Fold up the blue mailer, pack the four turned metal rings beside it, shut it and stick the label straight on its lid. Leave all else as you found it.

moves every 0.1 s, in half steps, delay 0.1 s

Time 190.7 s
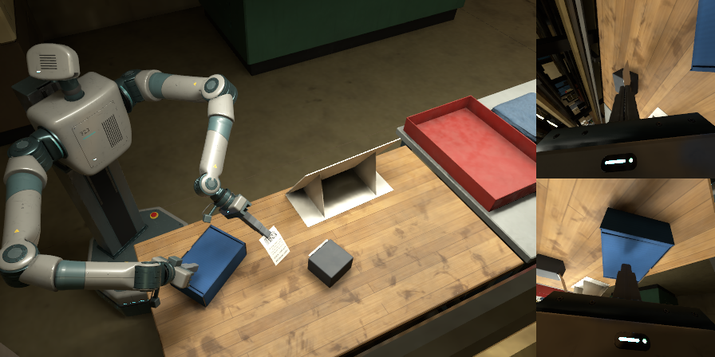C548 R433806425528576558411498546000e330741394 L492791446571565473449574544000e452713543

R515488473520492511500 L399498488500492500500
L384498486500490500500
L370498482500490500500
L366498482500490500500e443496429
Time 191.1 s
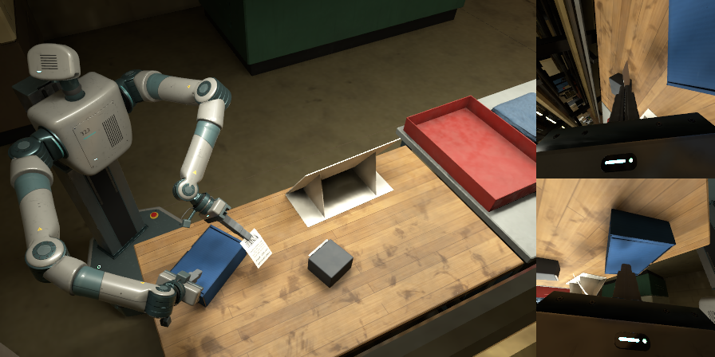C548 R437804419519569570409485539000e343746399 L476791444572565476447574541000e447711535

L366498482500490500500
L367500484500490500500
L367500484500490500500
L374504484500490500500
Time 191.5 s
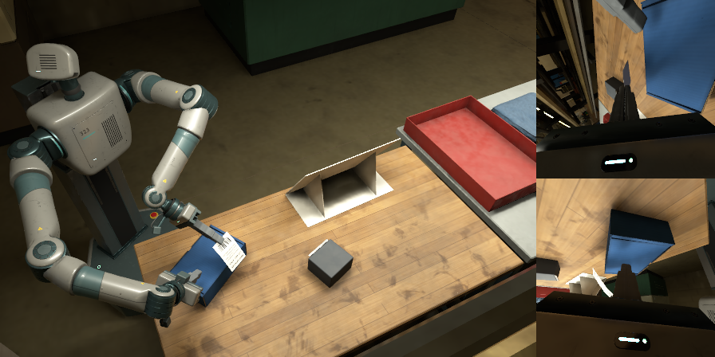C548 R436804419519569570409485539000e343746400 L453791440574564480445575538000e436710523

L409520490
L451540498
L474554510e488534479
L474558519
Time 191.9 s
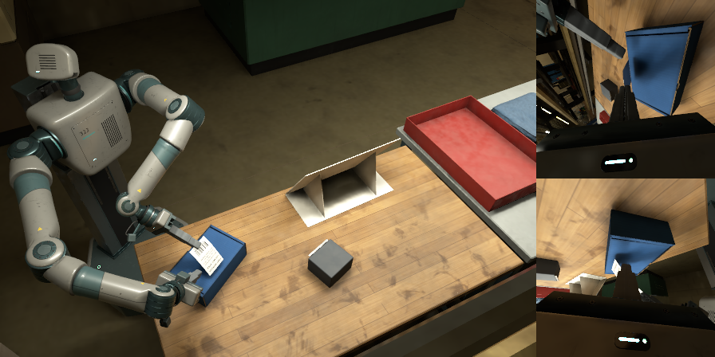C548 R436804419519569570409485539000e343746400 L436794438575564483444575536000e428713514

L469556522
R500500509 L468552521
R519512538 L474548519
R541526571 L479546516
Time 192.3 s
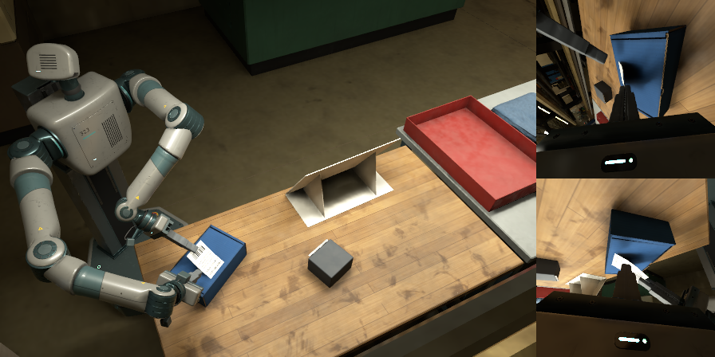C548 R437804419519569570409485539000e343745400 L431804441575564483444575535000e426719511

R552538588 L486542512
R548544581 L491536508e501540493
R530546552 L494522506e502532496
R512544525
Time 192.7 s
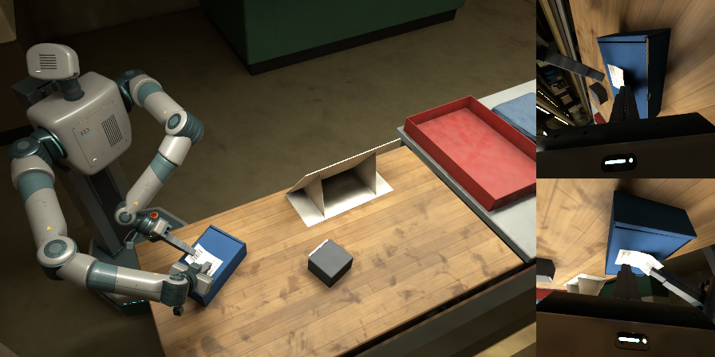C548 R444810431519569570409485539000e349749403 L429812443575564483444575536000e426724509

R502530508
R499514503 L499498503500500500514
hold
hold
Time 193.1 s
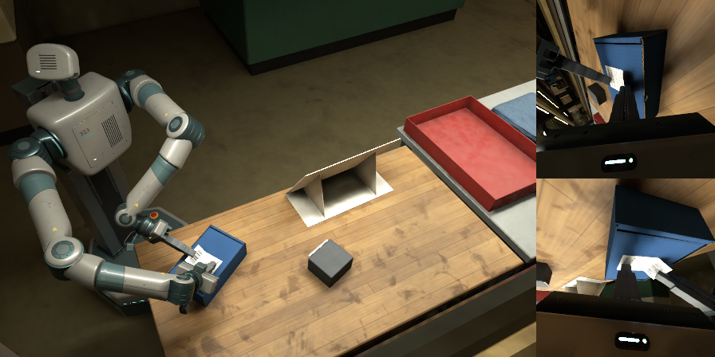C548 R446815434519569570409485539000e351752404 L428813443575564483444575536008e426726509

hold
L498498504
L485490511
L471480521
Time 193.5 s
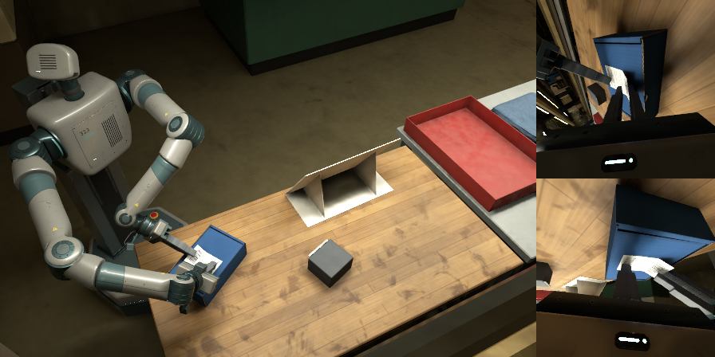C548 R446815434519569570409486539000e351752405 L428813443575564483444575536014e426726509

R498502504 L457470529
L452462532
L469456522
L494454506
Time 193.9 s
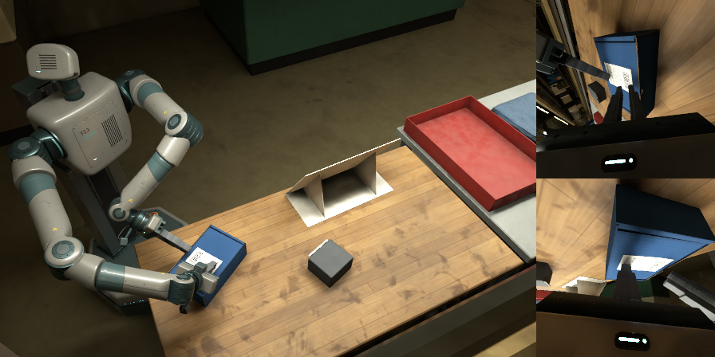C548 R446815434519569570409486539000e351753405 L422809447575564483444575536014e425724509

L536466482
L567488464500500500486e517496513
L591520458e520518511
L597546461500500500500
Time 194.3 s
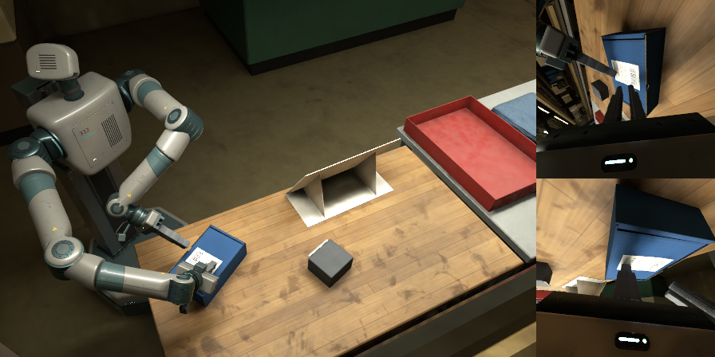C548 R446815434519569570409486539000e351753405 L425804445575565483444574536009e426720511

L576562473
L545564486
L505546504
L478524517
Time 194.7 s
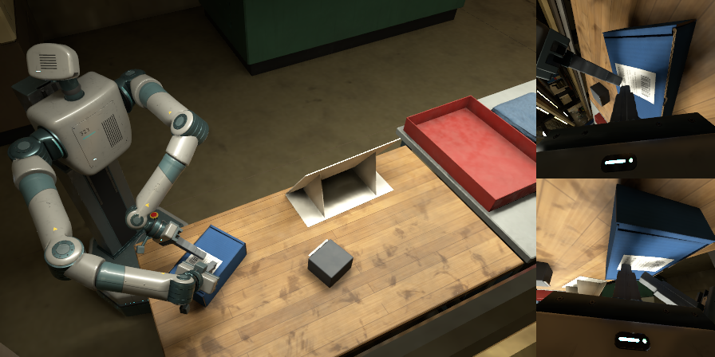C548 R446815434519569570409486539000e351752405 L439813439574565484443574536000e429727512

L460506527
L453504531
L450504533e492500493
L452504532e488496491
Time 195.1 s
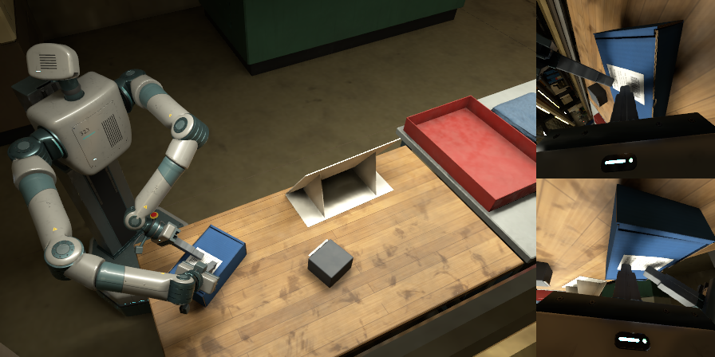C548 R446815434519569570409486539000e351752404 L434816442575564483444575535000e429729511

L463504523e492500493
R496500505 L478506515
R484500512
R470500520
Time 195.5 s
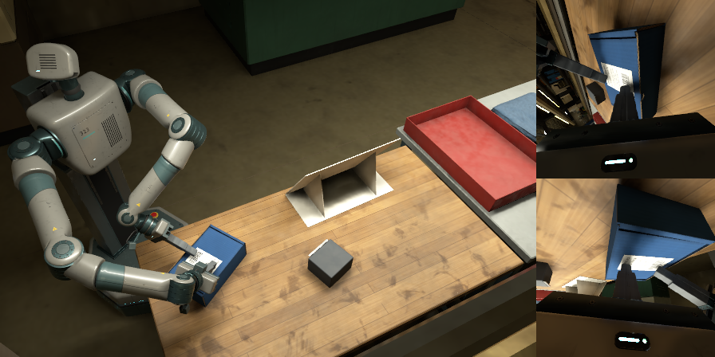C548 R446815434519569570409486539000e351752405 L429816446575564483444575535000e427728510

R458500526e457496476
R456496527e457490476 L492500507
R466476521 L485478511
R478450510 L480454518
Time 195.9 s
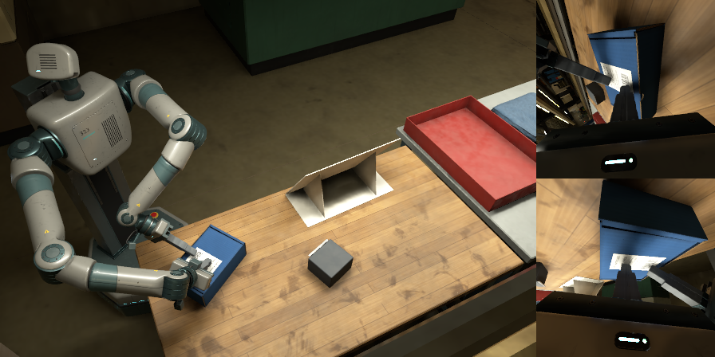C548 R441815437520569570409486540000e344751401 L428816446575564483444575535000e427728510

R479422484 L470428540
R467408461500500500525 L460418564501500502524
R453408446 L459416578e512436525
R441414441500500500540 L463422581500500500540e510438526
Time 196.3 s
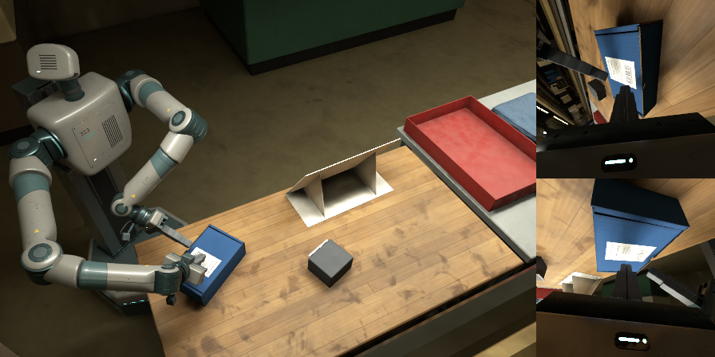C548 R436805436519569570409486540015e339745398 L424807451574565483444574536012e429722512

R433426444500500500535 L471428579500498500536e506432527
R432436449 L480438574e493422525
R449458467 L488456553e489436518
R473476485
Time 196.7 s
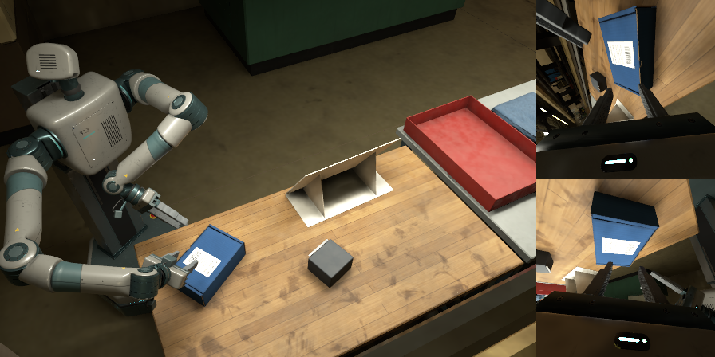C548 R426792425520569569410486540060e328739393 L418794464574565483443574536060e430709517

hold
hold
hold
hold
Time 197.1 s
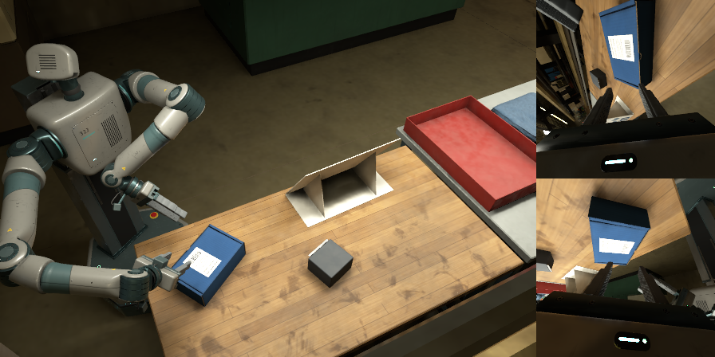C548 R423790423520569570409486540060e326738392 L418792467574565483443574536060e429704518

hold
hold
hold
hold
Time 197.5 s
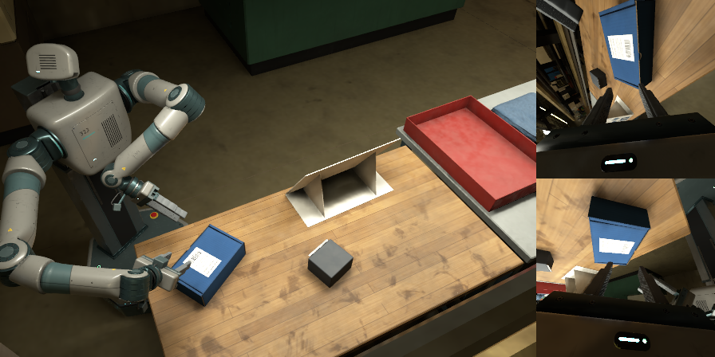C548 R423789423520569570409486540060e325738392 L418792467574565483443574536060e429704518

hold
hold
hold
hold
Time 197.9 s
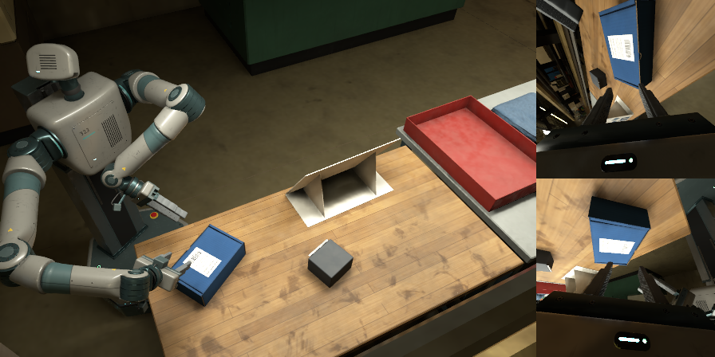C548 R423790423520569570409486540060e326738392 L418792467574565483443574536060e429704518

hold
hold
hold
hold
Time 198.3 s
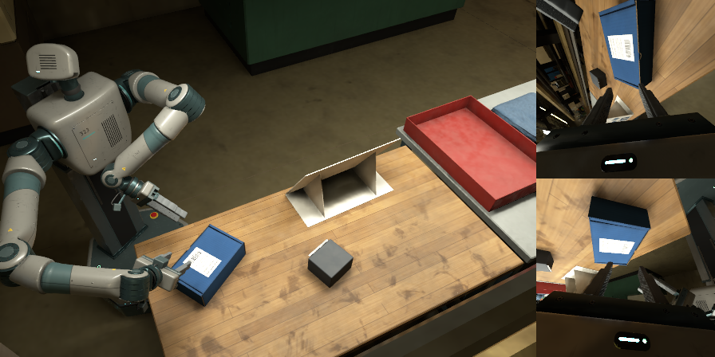C548 R423790423520569570409486540060e326738392 L418792467574565483443574536060e429704518

done
